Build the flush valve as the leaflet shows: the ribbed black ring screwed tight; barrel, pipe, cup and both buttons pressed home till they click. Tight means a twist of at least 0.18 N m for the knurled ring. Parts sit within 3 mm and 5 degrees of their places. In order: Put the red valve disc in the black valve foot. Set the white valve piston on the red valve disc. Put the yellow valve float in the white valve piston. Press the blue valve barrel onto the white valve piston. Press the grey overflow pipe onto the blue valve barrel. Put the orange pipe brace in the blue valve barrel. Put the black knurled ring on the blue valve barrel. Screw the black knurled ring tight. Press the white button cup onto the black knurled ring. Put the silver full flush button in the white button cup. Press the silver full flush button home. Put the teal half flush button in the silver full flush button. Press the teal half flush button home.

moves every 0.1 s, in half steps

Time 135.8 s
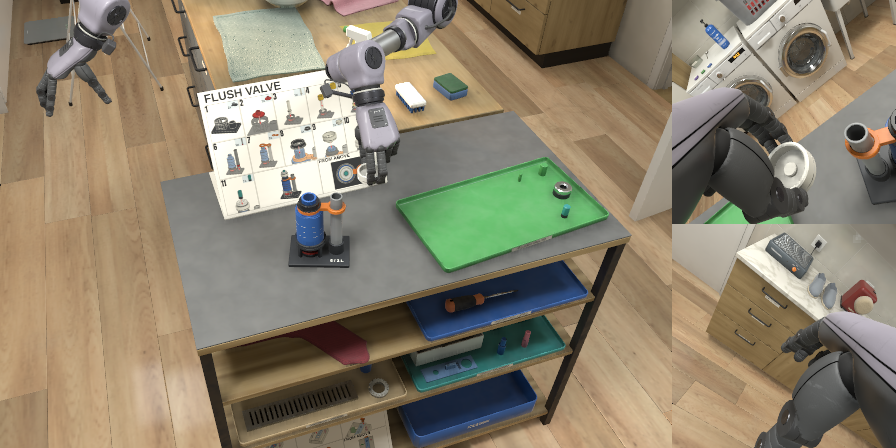C544 R364692540500600500405500467096t515488623i526605624m505606625r484606622l460602603e423640623 L514716514501600500474500597044t515482624i523423625m505423625r488458556l472461551e552669607

L376496469500530500500
L382502471501530502500
L406512478501528502500
L432516484499524503500
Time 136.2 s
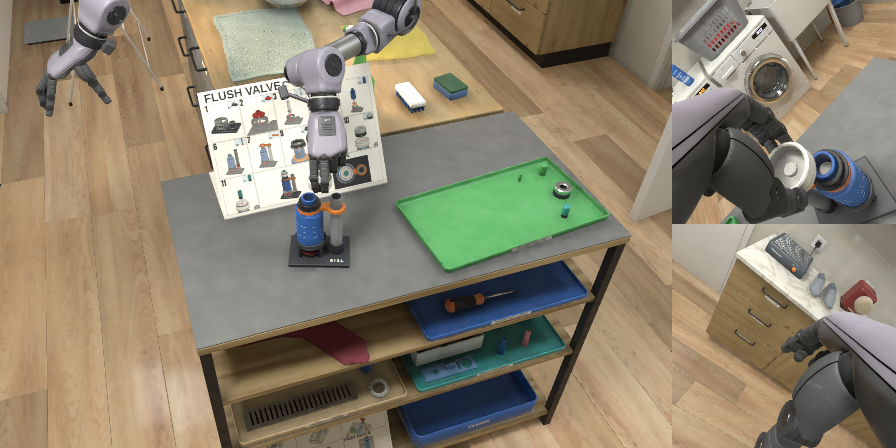C544 R364692540500600500405500467096t515488623i526605624m505606625r484606622l460602603e423640623 L489717508501600501496499600044t515482624i523423625m505423625r488458556l472461551e532669601

L468512495498514501500
L493506499
hold
hold
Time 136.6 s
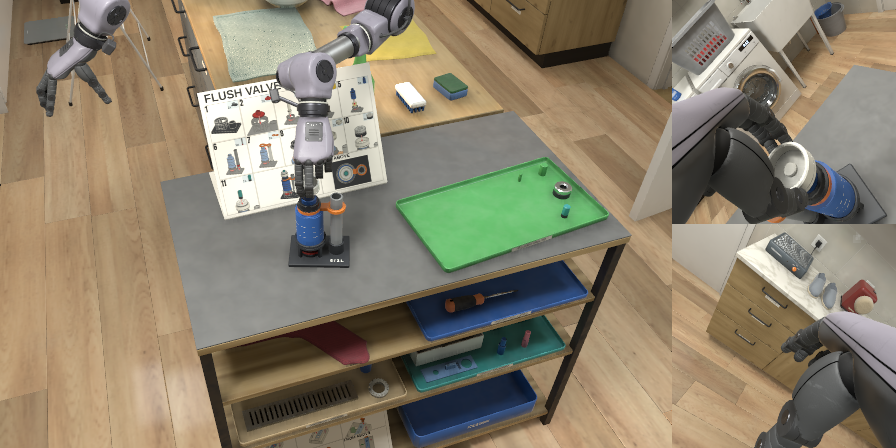C544 R364692540500600500405500467096t515488623i526605624m505606625r484606622l460602603e423640623 L485718507501600500502500600044t515482624i523423625m505423625r488458556l472461551e530669600

hold
hold
L504504500501500502500
L506508499502500504500
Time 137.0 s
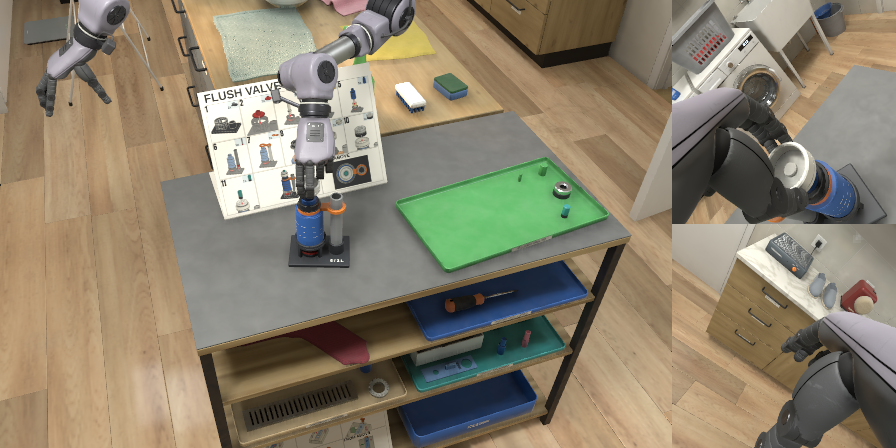C544 R364692540500600500405500467096t515488623i526605624m505606625r484606622l460602603e422640623 L486719507499600500502500600044t515482624i523423625m505423625r488458556l472461551e530669600

L504516500
L500520500
L500518500
L502516499
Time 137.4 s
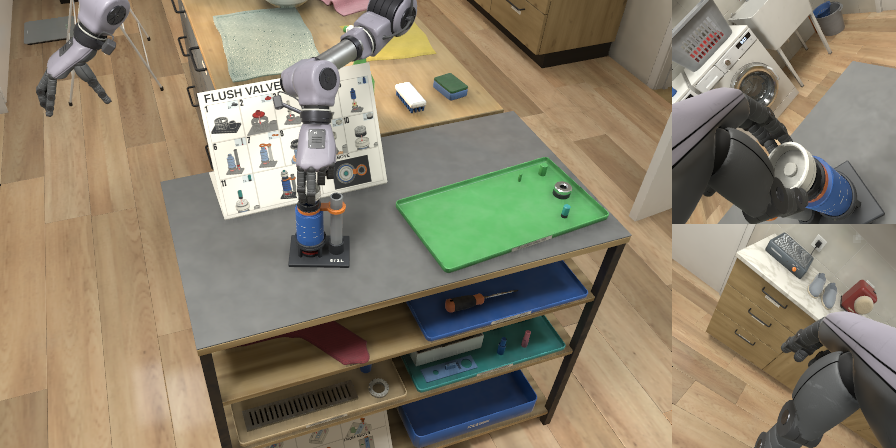C544 R364692540500600500405500467096t515488623i526605624m505606625r484606622l460602603e422640623 L486723507499600501502499600044t515482624i523423625m505423625r488458556l472461551e531669600

L504516503
L503516505
L505520509
L506522511
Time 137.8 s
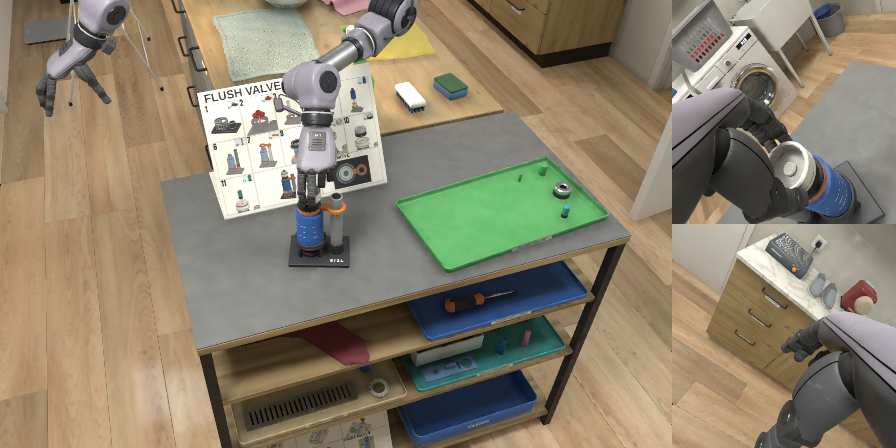C544 R364692540500600500405500467096t515488623i526605624m505606625r484606622l460602603e422640623 L486724507498600500502500600043t515482624i523423625m505423625r488458556l472461551e532669600

L507522512
Lt503473493i499514498m500513497r500499500l500499500
L504514507t501491499i500505500m500505500
L501504502t499500500i500501500m500501500r500501500l500501500
L500498500t500499500i500501500m500501500r500501500l500501500
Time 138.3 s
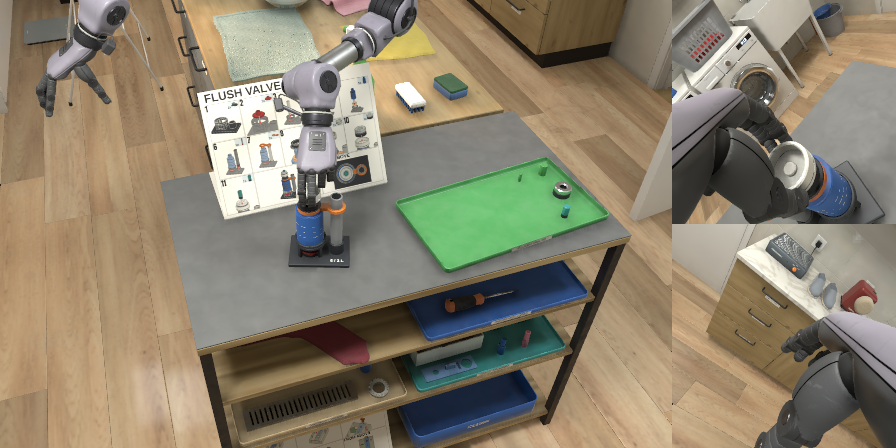C544 R364692540500600500405500467096t515488623i526605624m505606625r484606622l460602603e422640623 L486724507498600500502500600046t515483624i523422626m505422625r488458556l472460551e532669600

L500492500t500499500
Lt500493500i500503500r500502510l500502508
Lt501485498i499506499m500506499r500501508l500501506
Lt502476495i499511498m500510498r500500503l500500503
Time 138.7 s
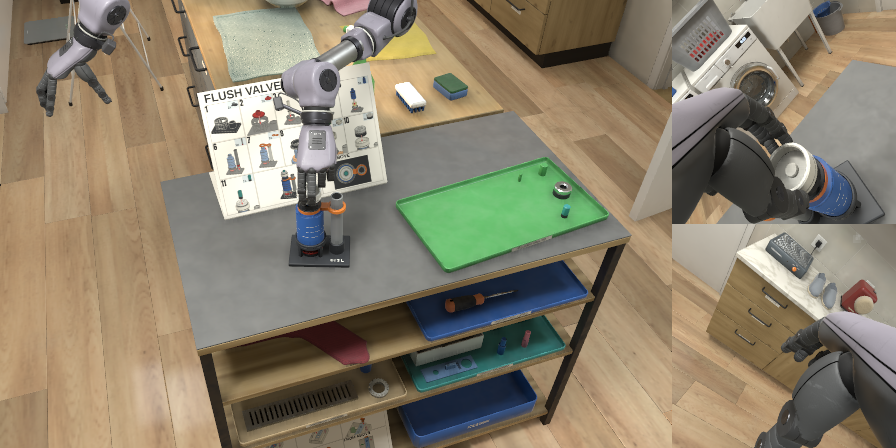C544 R364692540500600500405500467096t515488623i526605624m505606625r484606622l460602603e422640623 L486723507499600501502499600046t515483625i523422626m505421625r489460563l473463557e531669600

Lt502474494i499513498m500512497r500500497l500500498
Lt501482496i499509499m500509498r500500498l500500498
L499498498t500494500i500503500m500503500r500500501l500500501
L499502498t500501500i500499500m500499500r500500503l500500502
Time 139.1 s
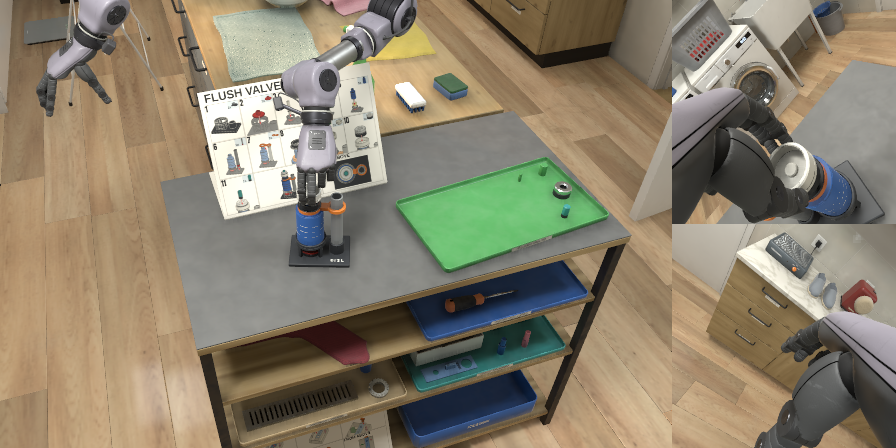C544 R364692540500600500405500467096t515488623i526605624m505606625r484606622l460602603e422640623 L486723507499600501502499600045t515482625i523422626m505422625r489460561l473462555e531669600

Lt500501500
Li500499500m500499500
Lt501500500i500499500m500499500
Lt500502500i500497500m500497500
Lt500505500i500496500m500496500
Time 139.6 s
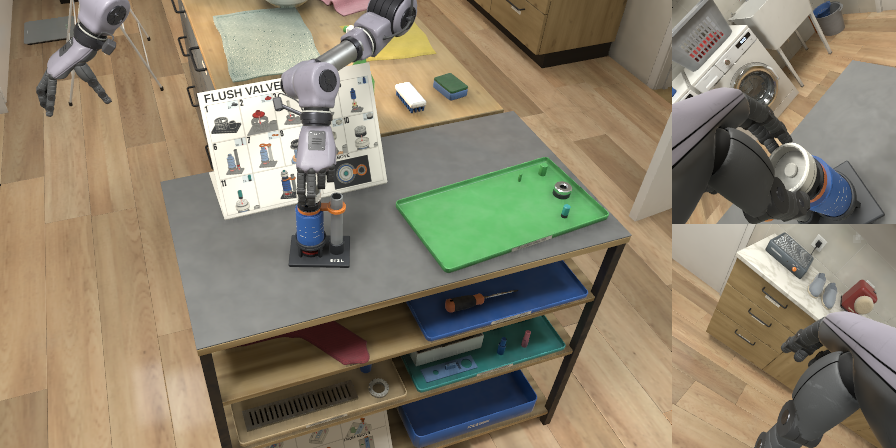C544 R364692540500600500405500467096t515488623i526605624m505606625r484606622l460602603e422640623 L486723507499600501502499600051t515485625i524419626m505419625r489460564l473462557e531669599

hold
Li500499500m500499500r500500501l500500501
L500496500t500500499i500501500m500501500l500500502
L500480500t500499500r500500502
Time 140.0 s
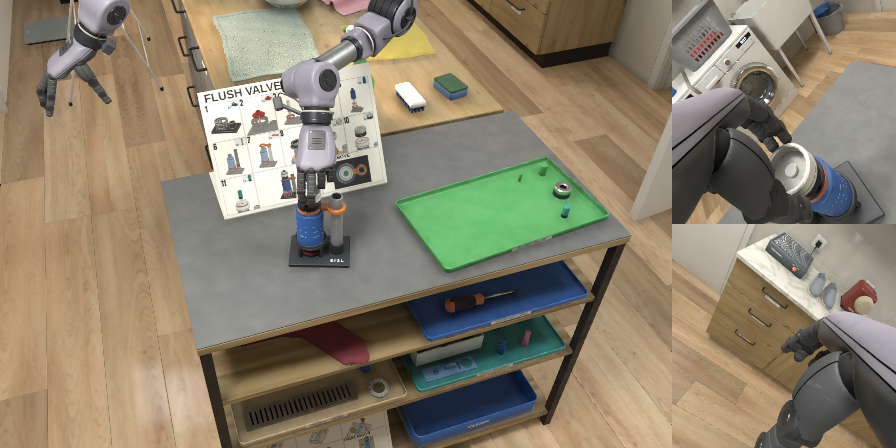C544 R364692540500600500405500467096t515488623i526605624m505606625r484606622l460602603e422640623 L486723507499600501502499600056t515489624i524418626m505417625r489460565l473462558e531669599

L501466502t500499500
L507470501500496500500m500501500
L520484503502490499500
L558488510502472499500
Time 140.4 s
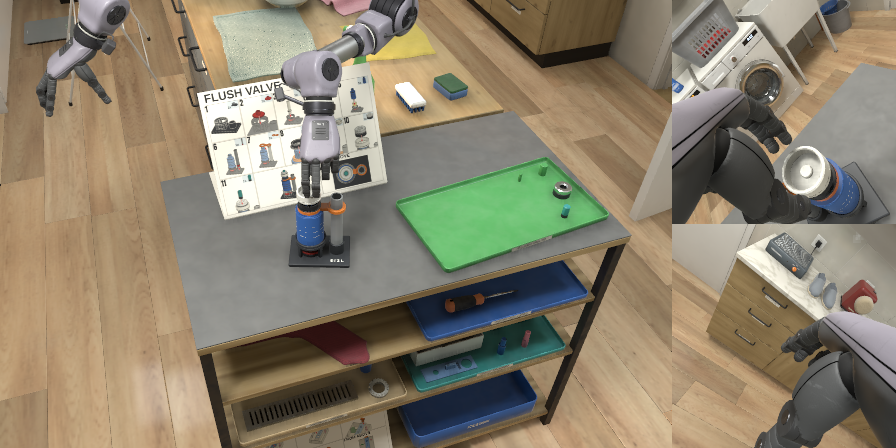C544 R364692540500600500405500467096t515488623i526605624m505606625r484606622l460602603e422640623 L489717508499600501496499600055t515488625i524418626m505418625r489460566l473462559e532669600

L596488518500454500500
L616494526500448500500
L623500529499448498500
L628506531501448497500
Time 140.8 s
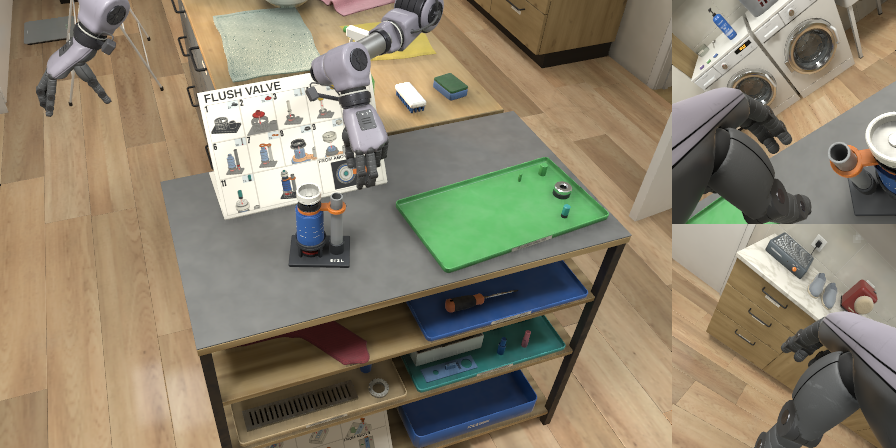C544 R364692540500600500405500467096t515488623i526605624m505606625r484606622l460602603e422640623 L515716513498600500459499591054t515488625i524418626m505418625r489460566l473462559e547670605

L625510532501450497500
L625512532501452497500
L624516535502452499500
L627518536502452499500
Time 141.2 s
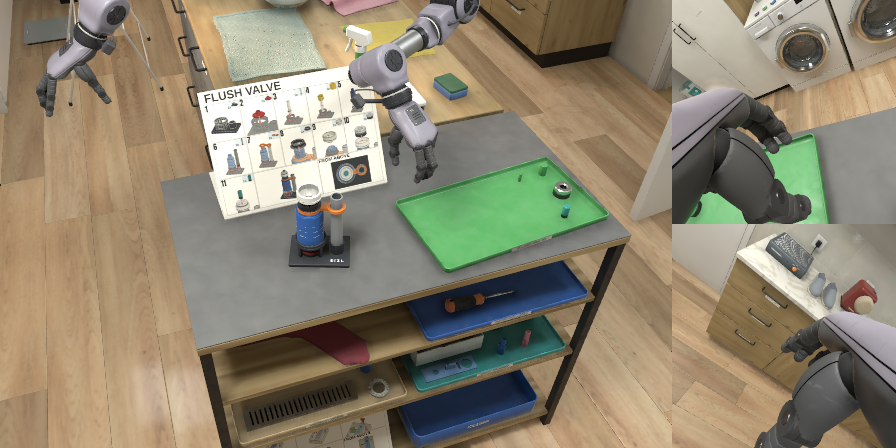C544 R364692540500600500405500467096t515488623i526605624m505606625r484606622l460602603e422640623 L542719521498600500429499570054t515488625i524418626m505418625r489460566l473462559e567666607

L622520536499452498500
L620524537501452497500
L621526539502452499500
L624526540502454499500
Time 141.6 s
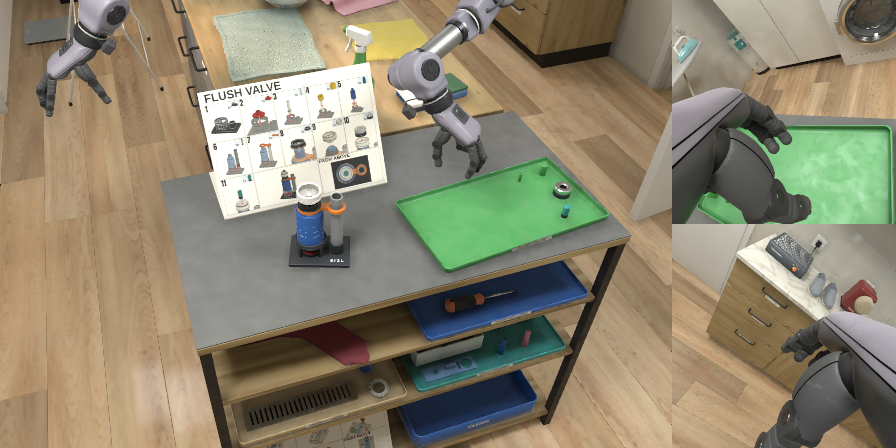C544 R364692540500600500405500467096t515488623i526605624m505606625r484606622l460602603e422640623 L568724529499600500409499541054t515488625i524418626m505418625r489460566l473462559e588657606

L620528542501454497500
L618532541501454497500
L616534542502454499500
L614534543500454500500
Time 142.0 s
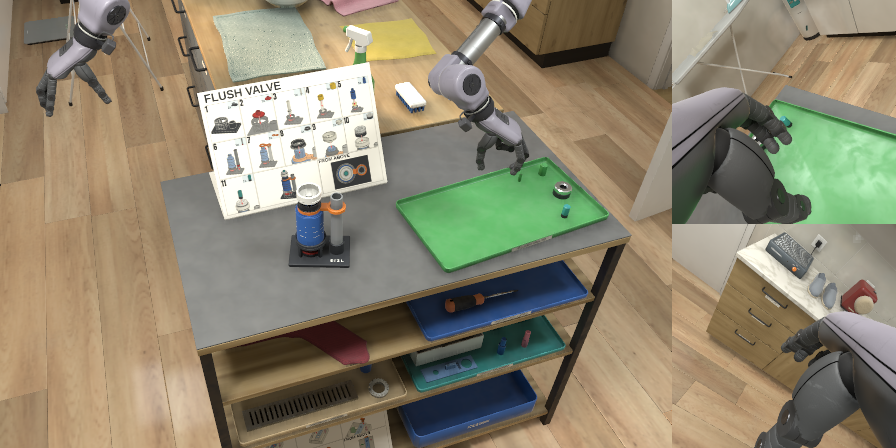C544 R364692540500600500405500467096t515488623i526605624m505606625r484606622l460602603e422640623 L594732538500600500400500507054t515488625i524418626m505418625r489460566l473462559e603644602

L613536545500454500500
L612540546502456499500
L611540545502458499500
L613544548502456499500
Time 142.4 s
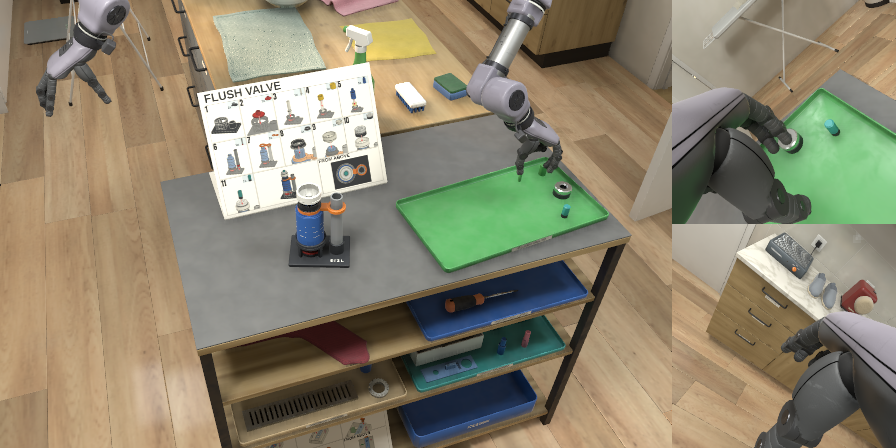C544 R364692540500600500405500467096t515488623i526605624m505606625r484606622l460602603e422640623 L618740548500600500403500474054t515488625i524418626m505418625r489460566l473462559e610636599

L605548547500460500500
L597552545500472500500
L581550540502486499500
L545530524
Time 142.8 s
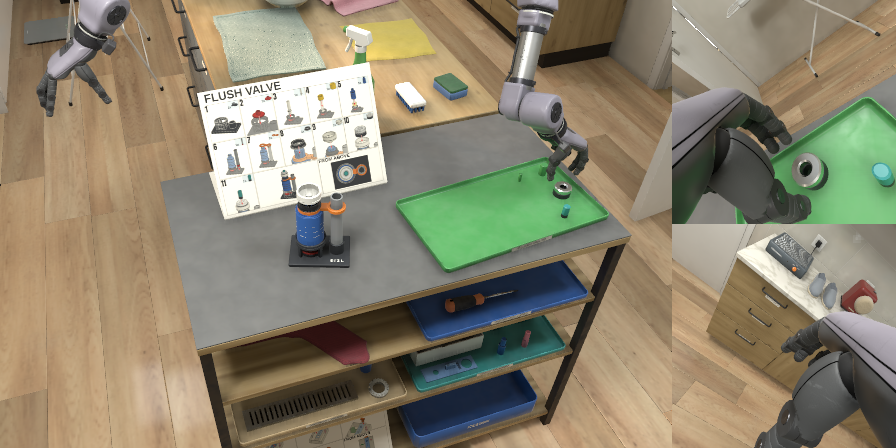C544 R364692540500600500405500467096t515488623i526605624m505606625r484606622l460602603e422640623 L638751557499600501410500457054t515488625i524418626m505418625r489460566l473462559e607640599

L514510508
hold
hold
L503510501499502498500t500499500i500501500m500501500
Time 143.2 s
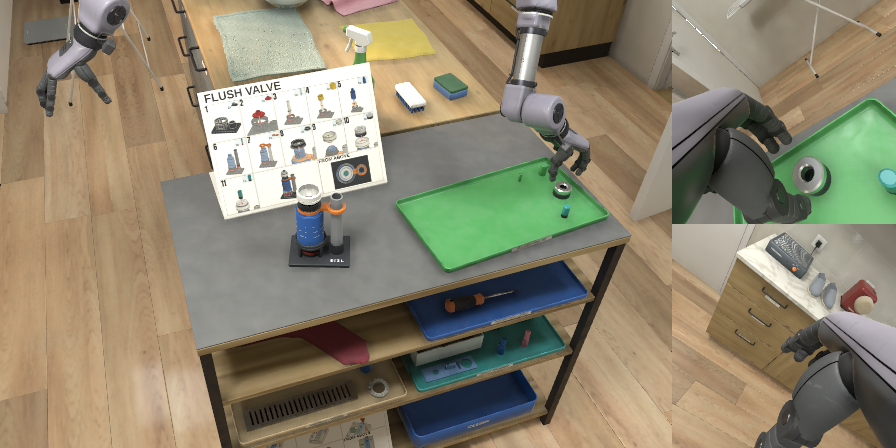C544 R364692540500600500405500467096t515488623i526605624m505606625r484606622l460602603e422640623 L639752557500600501409500458054t515488625i524418626m505418625r489460566l473462559e606641599

L504522500t500496500i500502500m500502500
L503534501t500499500i500501500
L502538499t500498500i500501500
L500536500497500499500t500491499i500505499m500505499r500500498l500500499
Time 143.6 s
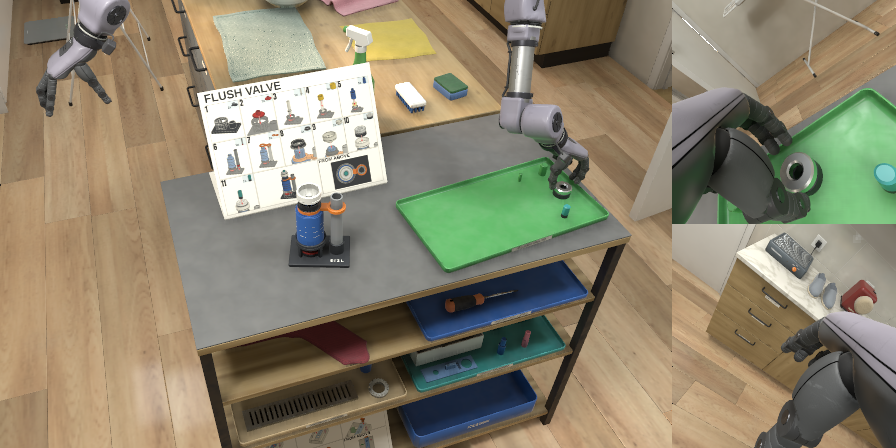C544 R364692540500600500405500467096t515488623i526605624m505606625r484606622l460602603e423640623 L639759557500600500409500458050t515486625i523420626m505420625r489460566l473462559e599648598

L498528501t500497500i500503500m500503500r500500501l500500501
L500516500t500496500i500505500m500505500r500500501
L500506500t500497500i500504500m500504500r500500501
Li500505500m500505500
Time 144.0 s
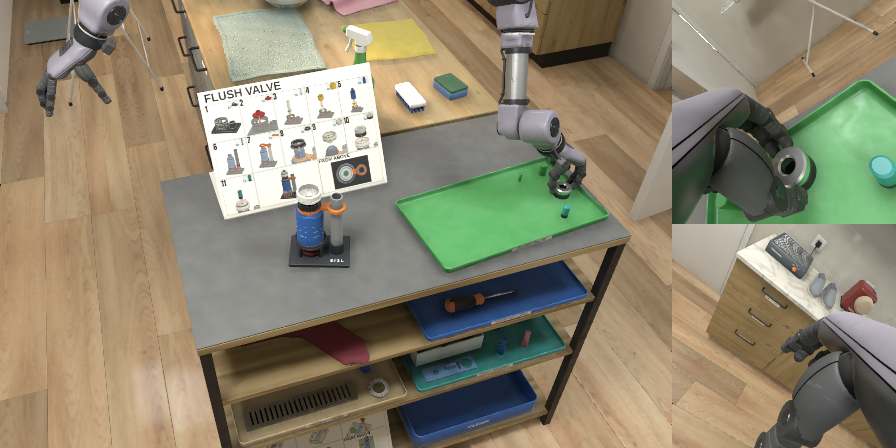C544 R364692540500600500405500467096t515488623i526605624m505606625r484606622l460602603e423640623 L639762558500600499409500458039t515480624i523426625m505426625r489460566l473462560e594651596

Li500502500m500501500
Lt501490498i500505499m500504499r500500498l500500498
Lt501482496i499508499m500507498r500500497
L500498500t502480495i499510498m500509497r500500497l500500497
L500484500t502480495i499512498m500510497r500500497
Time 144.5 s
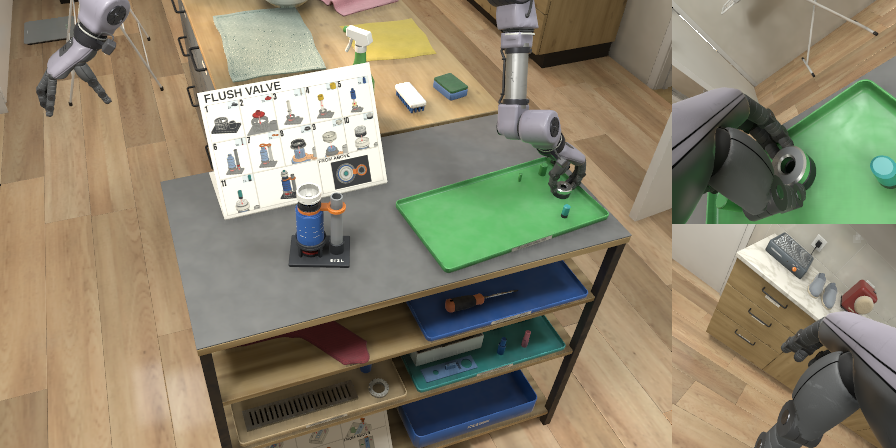C544 R364692540500600500405500467096t515488623i526605624m505606625r484606622l460602603e422640623 L639762558501600499409500458034t515477624i523427625m505428625r489460563l473462558e594651597

L496468497500502500500m500511497r500500497l500500498
L479460491500510500500t501483496i499511498m500509498r500500497l500500498
L454458482501518502500t502480495i499512497m500510497r500500497l500500498
L423452471501524502500r500499497l500500498
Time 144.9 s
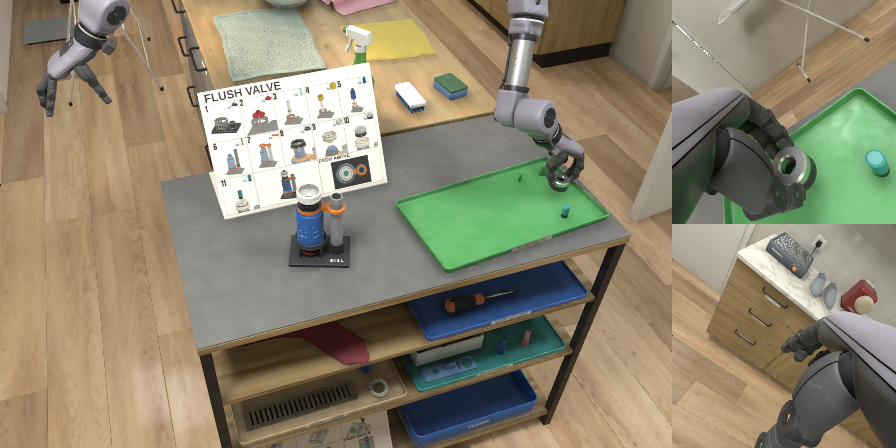C544 R364693540500600500405500467096t515488623i526605624m505606625r484606622l460602603e422640623 L634754556501600499407500464034t515477624i523427625m505429625r489460560l473462555e603644601

L401448460500530500500l500499498
L390448457500530500500i499511498m500509497r500499498l500499498
L387452459500526500500
L381454457500526500500r500499498l500499498
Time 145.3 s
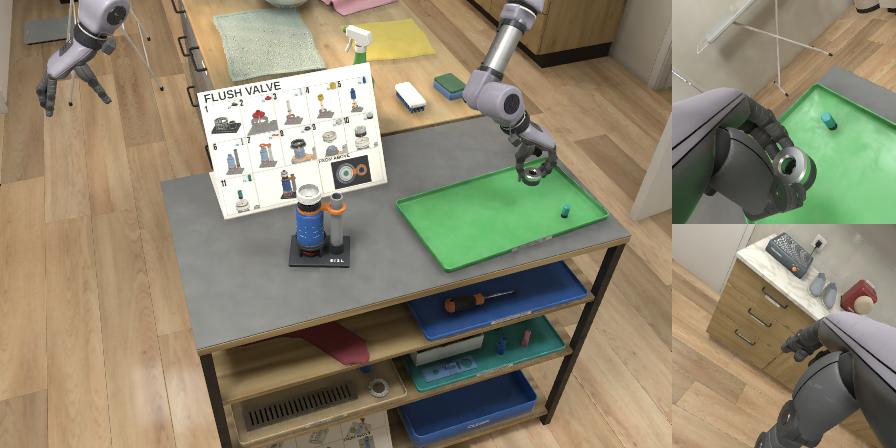C544 R364692540500600500405500467096t515488623i526605624m505606625r484606622l460602603e422640623 L612742547501600499401501485033t515477624i523428625m505429625r488459557l473461553e606642603

L381458457501524502500
L379458457501522502500
L381460457500520500500
L381464460500518500500
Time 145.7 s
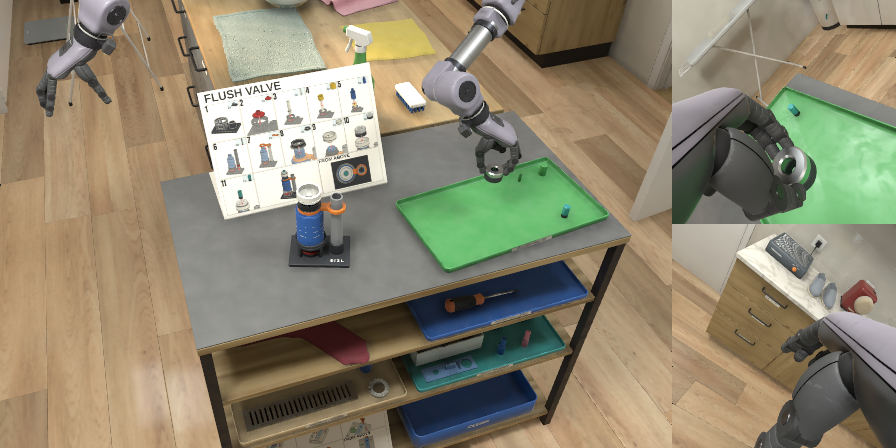C544 R364692540500600500405500467096t515488623i526605624m505606625r484606622l460602603e422640623 L587733538501600499400501501033t515477624i523428625m505429625r488458556l472460551e597650604

L375464459498516501500
L377464458498514501500
L375464459500514500500
L376468460500514500500
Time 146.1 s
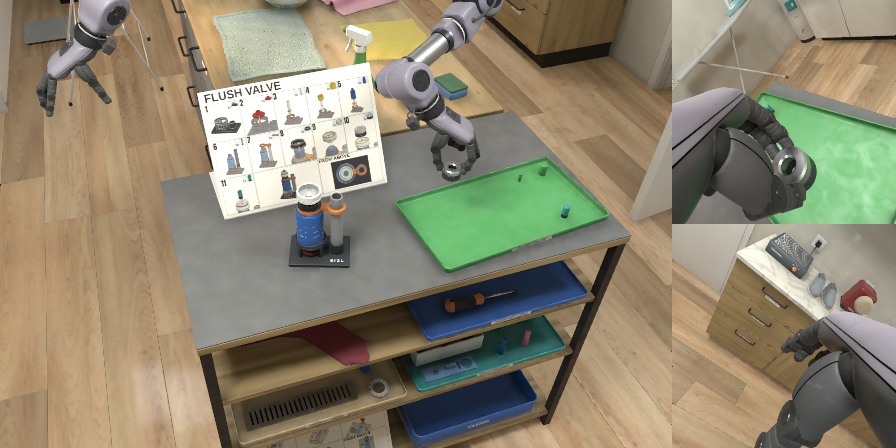C544 R364692540500600500405500467096t515488623i526605624m505606625r484606622l460602603e423640623 L560725530501600499401501512033t515477624i523428625m505429625r488458556l472460551e576663603

L376470460500512500500
L376470460500510500500t501486497i499508498m500506498r500499500l500499499
L374470461500508500500
L379474466500508500500t501484496i499509498m500507498
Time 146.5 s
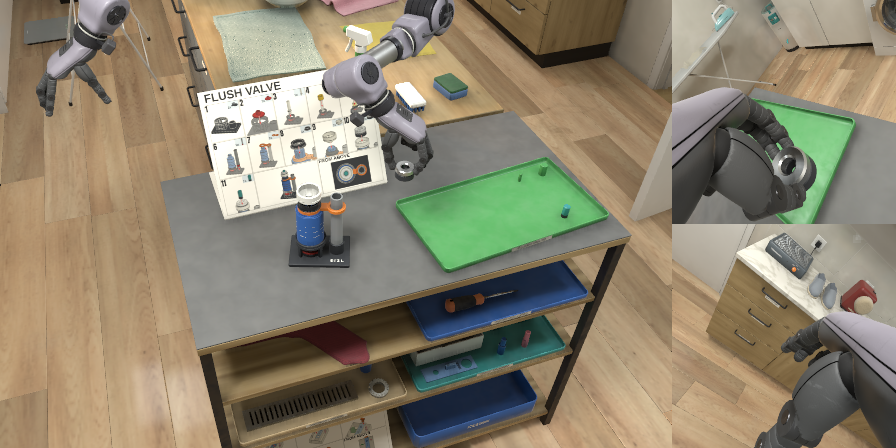C544 R364692540500600500405500467096t515488623i526605624m505606625r484606622l460602603e423640623 L534718521501600499402501520034t515477624i523428625m505429625r488457556l472460551e549669598

L378476464498506501500t501486497i499508498m500506498
L378478464498504501500
L378480464
L374486466
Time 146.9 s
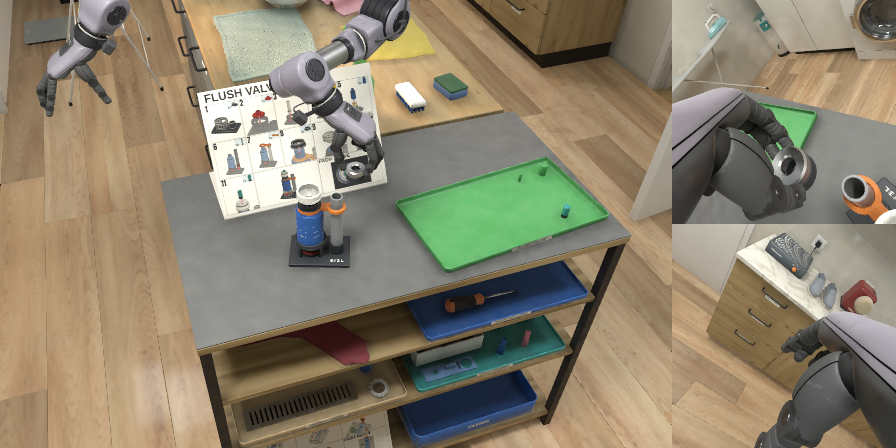C544 R364692540500600500405500467096t515488623i526605624m505606625r484606622l460602603e423640623 L507714514501600499403501523034t515477624i523427625m505429625r488457556l472460550e524667590

L379492466498496501500
L407502475498494501500t502484496i499509498m500507498
L439510483500494500500t502481496i499510498m500508498
L471512493t502479495i499511498m500509498
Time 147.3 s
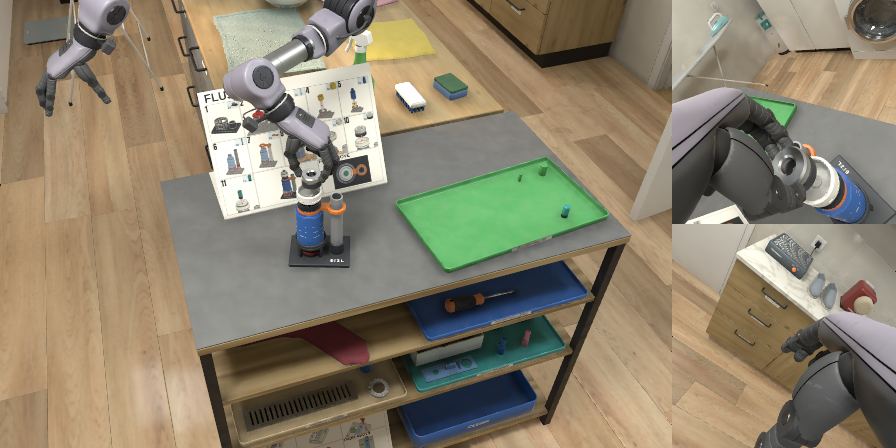C544 R364692540500600500405500467096t515488623i526605624m505606625r484606622l460602603e423640623 L486714508501600498402502520034t515477624i523428625m505429625r488457556l472460550e506658581

hold
L503502501499500503500t502483496i499510498m500508498
L503500501t501487497i499509498m500506498
hold
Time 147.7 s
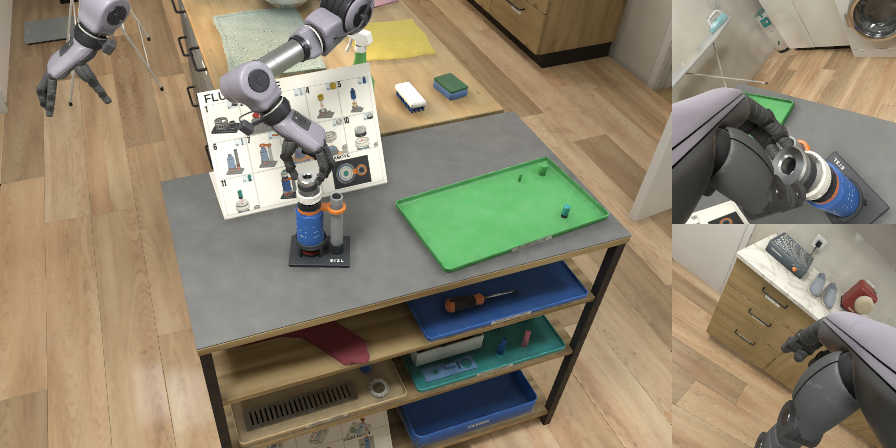C544 R364693540500600500405500467096t515488623i526605624m505606625r484606622l460602603e423640623 L485714508500600498402501520034t515477624i523427625m505429625r488457556l472460550e505658581

L500500500
L501504497502500499500t501486497
L502508495504500500500
L502512495504500500500
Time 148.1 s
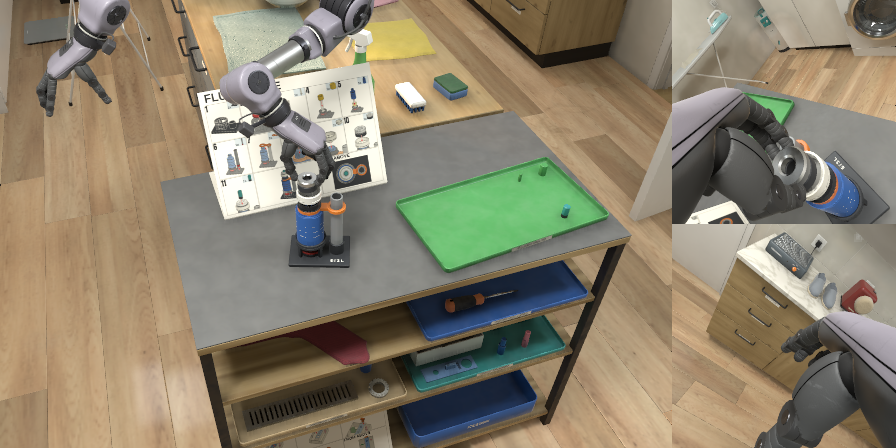C544 R364692540500600500405500467096t515488623i526605624m505606625r484606622l460602603e422640623 L485715507500600500402501520034t515477624i523427625m505429625r488457556l472460550e505657579

L502518499t501488497i500507499m500505498
L500520500t501490498i500506499m500504499
L500516500t501492498i500505499m500503499
L500510500t501493499
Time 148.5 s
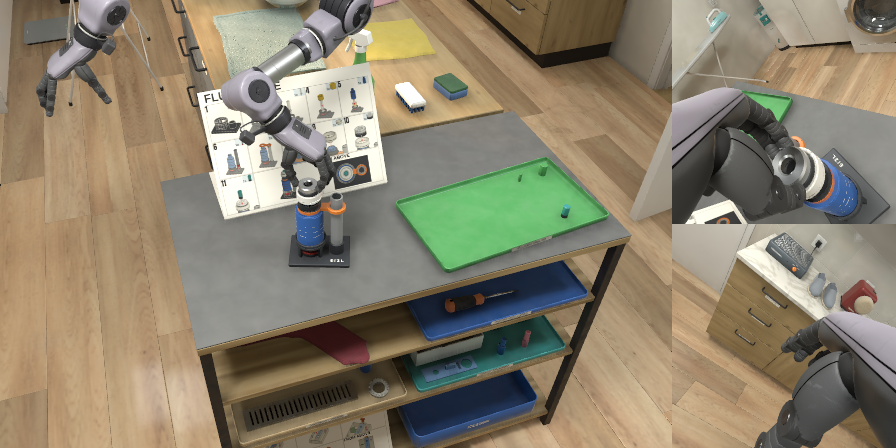C544 R364692540500600500405500467096t515488623i526605624m505606625r484606622l460602603e422640623 L486719507501600501402501520035t515478624i523427625m505428625r488457556l472460550e505657578

Lt501494499i500505499m500503499l500500501
Lt500493499r500500501
Lt500492498
Lt500493499i500504499
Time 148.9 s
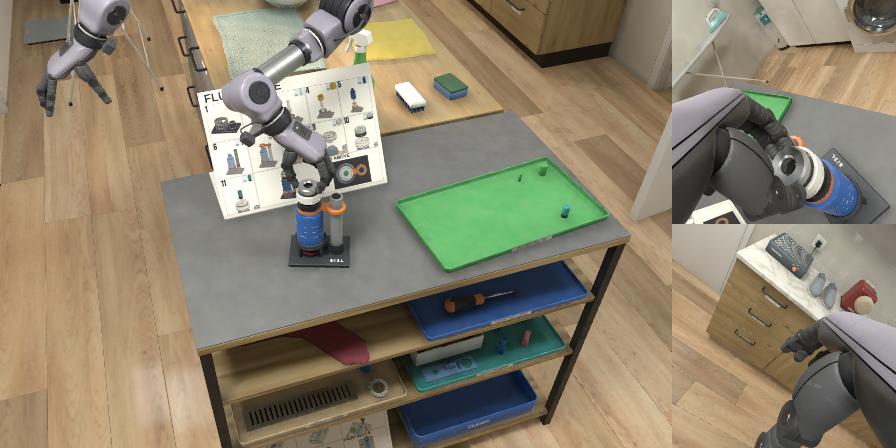C544 R364692540500600500405500467096t515488623i526605624m505606625r484606622l460602603e422640623 L486719507501600501402501520035t515478624i523427625m505428625r488457556l472459551e505657578

Lt500498500i500501500m500501500r500500499
Lt500501500i500499500m500499500r500500499
hold
Lt501501500i500499500m500499500
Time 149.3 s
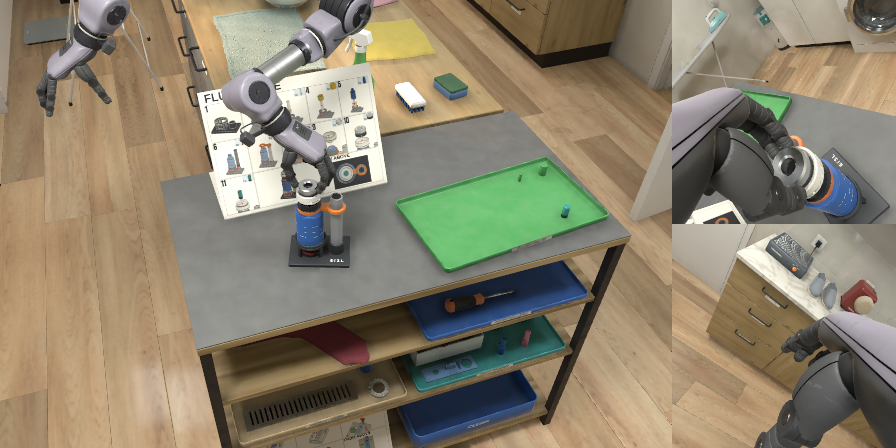C544 R364692540500600500405500467096t515488623i526605624m505606625r484606622l460602603e422640623 L486719507501600501402501520038t515479624i523426625m505427625r488457556l472459551e505657578

Lt501501500i500499500m500499500
Lt500503500i500497500m500497500
Lt500502500i500498500
Lt500502500r500501502l500501501
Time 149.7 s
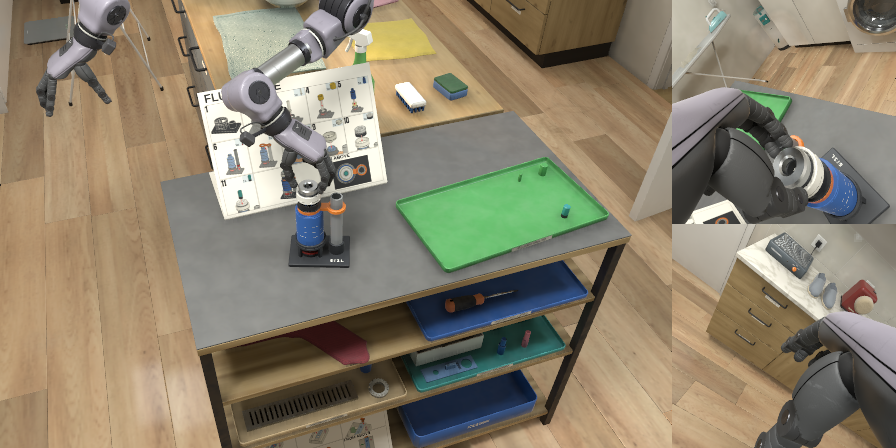C544 R364692540500600500405500467096t515488623i526605624m505606625r484606622l460602603e422640623 L485719507501600501402500520042t515482624i523424625m505425625r488457556l472459551e505657578

Lt500501500m500499500r500501505l500502504
Lr500501505l501502506
L500498500r500501505
L500494500r500501505l500501504
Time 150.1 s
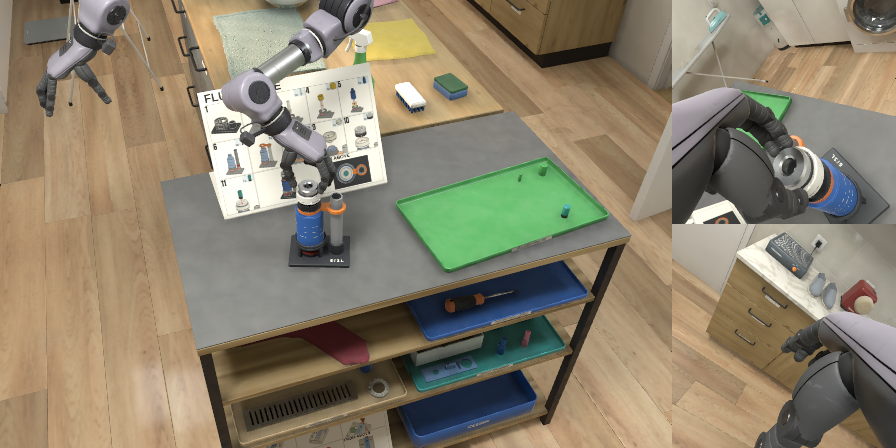C544 R364692540500600500405500467096t515488623i526605624m505606625r484606622l460602603e422640623 L485719507501600501402500520043t515482624i523423625m505424625r488458561l473462557e505657578

L500482500r500501504
L500472500498500501500r500501503
L500480500r500501502l500500501
L500496500
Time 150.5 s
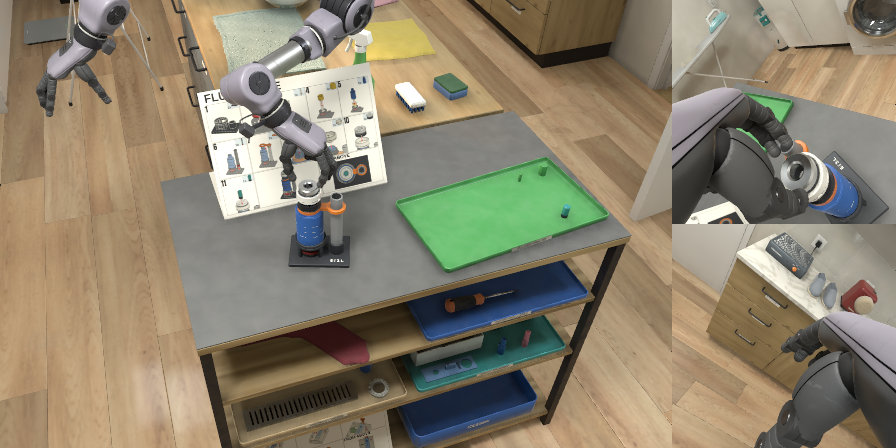C544 R364692540500600500405500467096t515488623i526605624m505606625r484606622l460602603e422640623 L485715507500600500402500520044t515482624i523423625m505424625r489460565l473462559e505657579

hold
hold
Lt500499500i500501500m500502500
Lt500495500i500505500m500505500
Lt500492500i499508500m500508500
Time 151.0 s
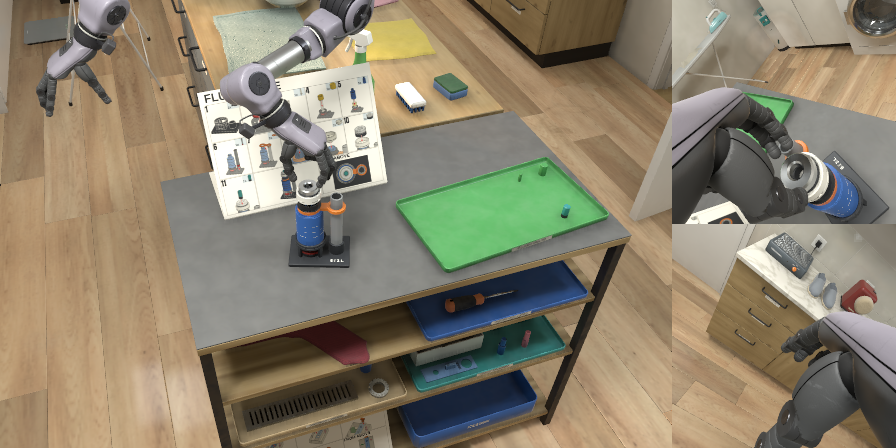C544 R364692540500600500405500467096t515488623i526605624m505606625r484606622l460602603e422640623 L485715507500600500402500520038t515480624i523426625m505427625r489460566l473462559e505657579

Lt500490500i499510500m500505500
Lt500496500i500504500m500505500
Lt500497500i500504500m500504500
Li500501500m500502500
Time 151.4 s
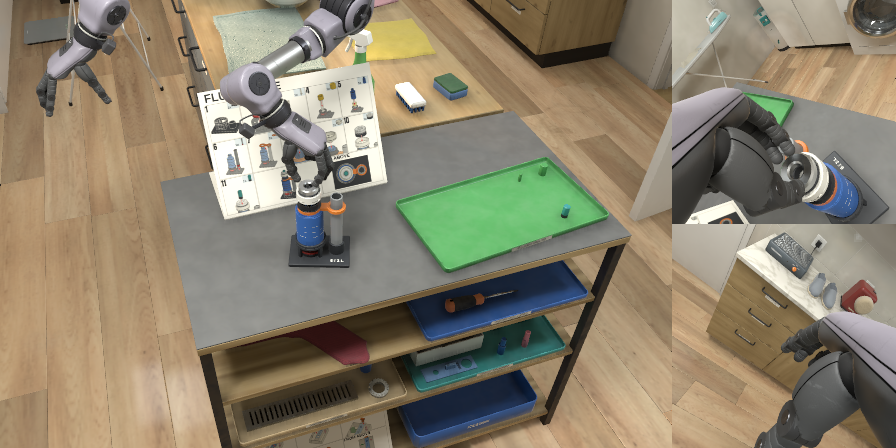C544 R364692540500600500405500467096t515488623i526605624m505606625r484606622l460602603e422640623 L485715507500600500402500520025t515473624i522433625m505434625r489460566l473462559e505657579

Lt500492498i500505499m500504499r500500498l500500499
Lt500499500i500501500m500501500r500499500l500501500
Lt500496499i500502499m500503499r500500499l500500499
L501502502t501491498i500505499m500505498r500500498l500500498
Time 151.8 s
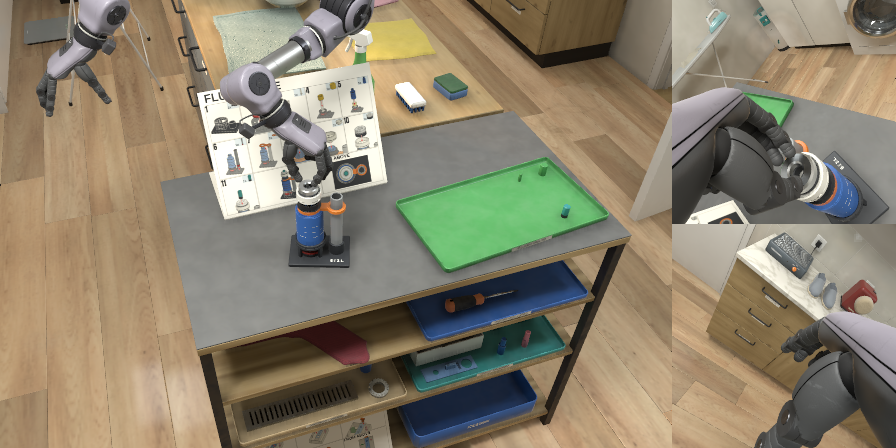C544 R364692540500600500405500467096t515488623i526605624m505606625r484606622l460602603e422640623 L485715507500600500402500520018t515469623i522436625m505436625r489460565l473463559e505657579

L501510502t500501500i500499500m500500501r500500501l500500501
L502518504t500497500i500501500m500501500r500499500l500499500
L502518504t499507502i500496501m500497501r500500502l500500502
L503516505m500497501
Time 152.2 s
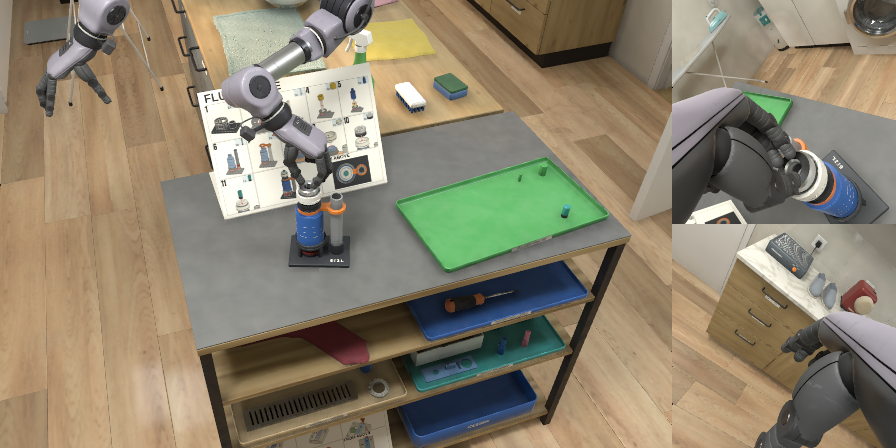C544 R364692540500600500405500467096t515488623i526605624m505606625r484606622l460602603e422640623 L486717507500600499402500519013t515466623i522438624m505437624r489460566l473462559e506658579

L502518508t500507502
L502514508t500508502i500496501m500497501
L502500504t500509503i500496502m500496502
L499482498t500512502i501493502m500494502
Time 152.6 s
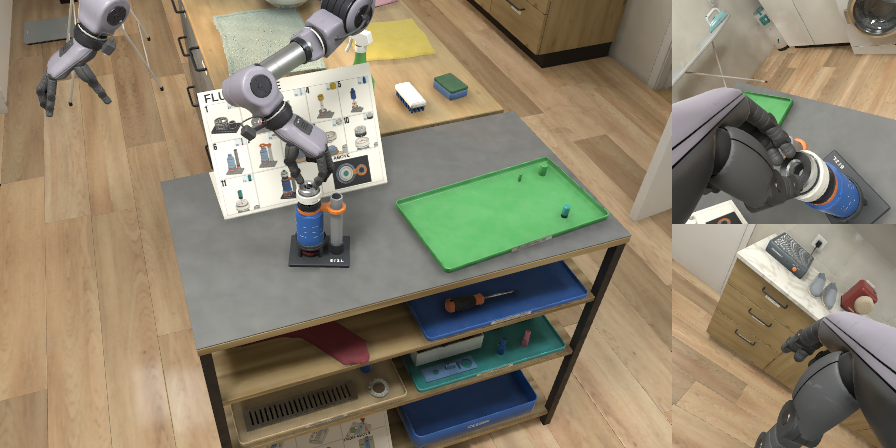C544 R364693540500600500405500467096t515488623i526605624m505606625r484606622l460602603e422640623 L486716507500600500402500520022t515472625i522434626m505434626r489460566l473463560e506658580

L496466497t499511501i501493501m500495501
L498460496t500502500i500497500m500498500
L500478500t500498499i500500499m500500499
Li500502499
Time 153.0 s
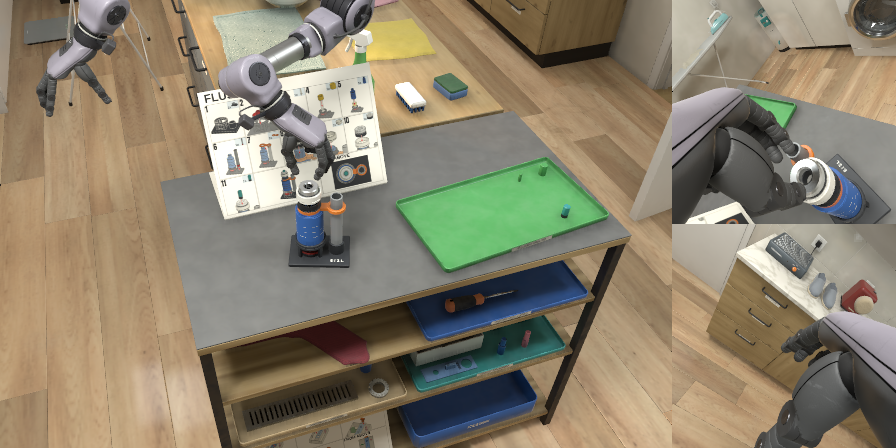C544 R364692540500600500405500467096t515488623i526605624m505606625r484606622l460602603e422640623 L486710507500600500402500520028t515475625i522431625m505432625r489460566l473463560e506658580

hold
Lt500499500
L500502500t500499500i500501500m500502500
L500518500i500499500m500501500
L501536502t500494499i500503500m500503499r500500499l500500499
L502536504t500499500i500501500m500501500r500501500
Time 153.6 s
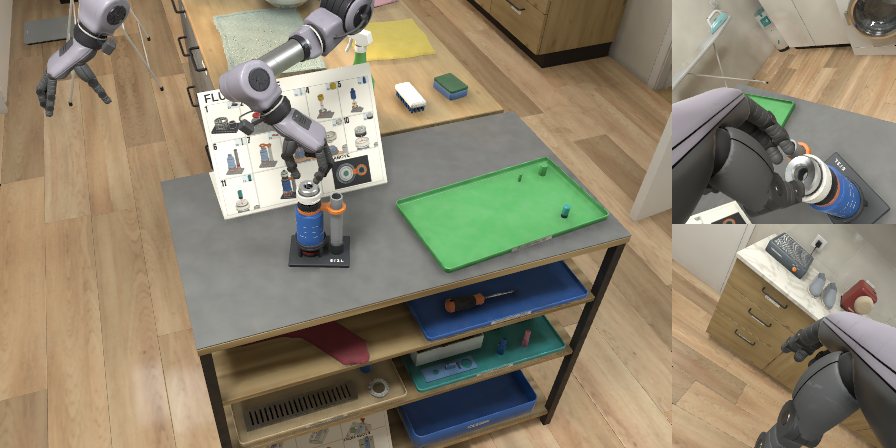C544 R364692540500600500405500467096t515488623i526605624m505606625r484606622l460602603e422640623 L486714507500600500402500520025t515473624i522432625m505433625r489460566l473463560e505658579

L503528505t500499500i500499500r500500501
L503522505t501493498i500503499m500504499r500500499l500500499
L502520508t501484496i500506499m500507498r500500497l500500497
L500524509t502481494i499508499m500508498
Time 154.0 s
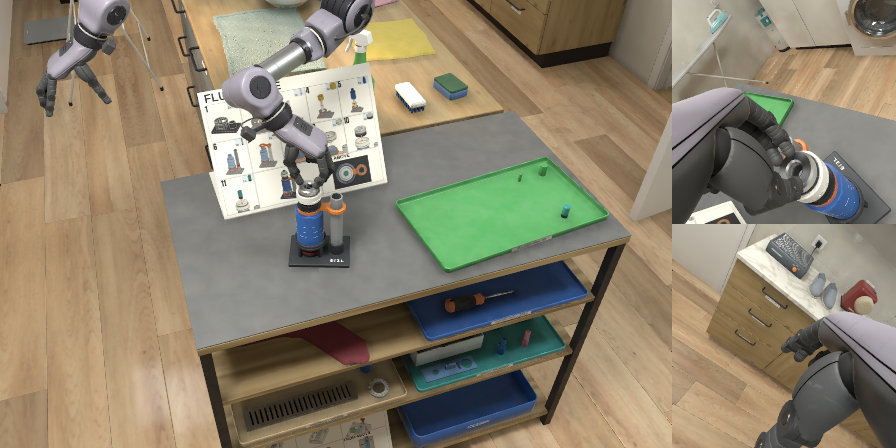C544 R364692539500600500405500467096t515488623i526605624m505606625r484606622l460602603e422640623 L486717507501600499402501519019t515470624i522435624m505437624r489460565l473463558e506658580

L501526511t501487496i500505499m500504499r500500497
Lt501494498i500502500m500498501r500500497l500500498
L503524510t501496499i500501500m500495502l500499498
L500510504r500499498
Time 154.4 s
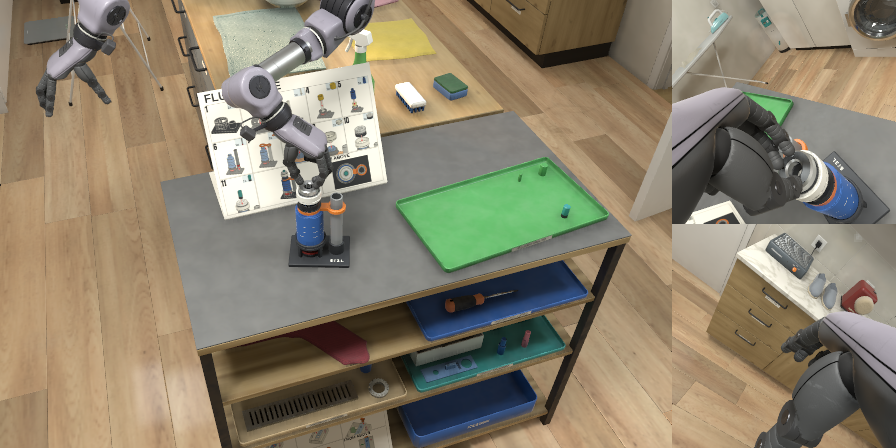C544 R364692539500600500405500467096t515488623i526605624m505606625r484606622l460602603e422640623 L486717507501600498402501519017t515470623i522434624m505440624r489460561l473462555e506658580

L497492499
L496470497t500498500m500497501r500499501l500500501
L498454496t500504501i500499501m500496501r500500504l500501503
L500468500t499508502i500497501m500495501r500501506l500501505
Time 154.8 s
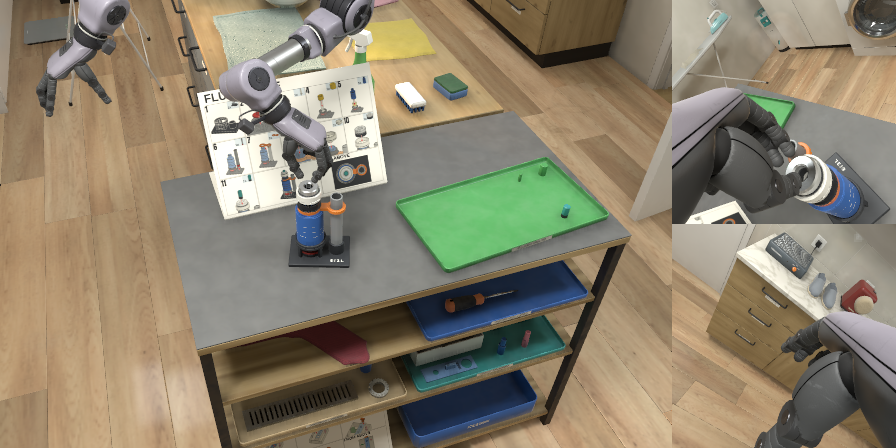C544 R364692540500600500405500467096t515488623i526605624m505606625r484606622l460602603e422640623 L485712507500600500402500520017t515467623i522435625m505436625r489459562l473462556e505658580

hold
hold
hold
hold
Lt500504500i500496500m500496500
